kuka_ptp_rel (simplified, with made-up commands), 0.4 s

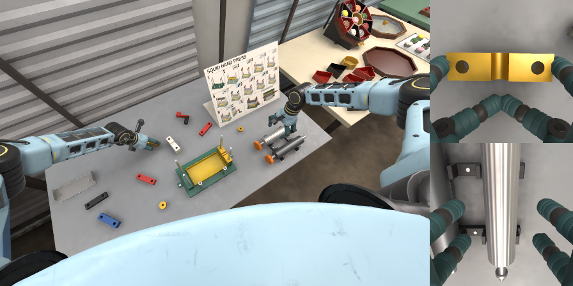R joints 81 58 -122 78 95 -50 0, 466 -394 96, 0 2 -100, 94 34 0, 62, tips 18 -39 131, 19 39 131, -19 39 131, -19 -38 131. L joints 70 36 -119 69 -99 28 -76, 546 227 38, 28 -16 -95, -49 -87 0, 83, tips 19 48 131, 19 -51 131, -19 -5 124, -19 5 124. Torso joints 911. Base. Camera 119 -14 742, 46 -10 -88, -21 -98 0

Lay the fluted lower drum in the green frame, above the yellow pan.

R: PTP_REL {A1 -1.58, A2 -1.35, A3 0.06, A4 -1.81, A5 0.16, A6 0.86, A7 -0.17}
R: GRIP(60.8)
R: SET_thumb({thumb_x 0.0, thumb_y 1.3, thumb_z 0.2})
R: SET_index({index_x 0.0, index_y -1.6, index_z 0.0})
R: SET_middle({middle_x 0.0, middle_y -1.4, middle_z 0.0})
R: SET_ring({ring_x 0.0, ring_y 1.0, ring_z 0.0})
L: GRIP(68.3)
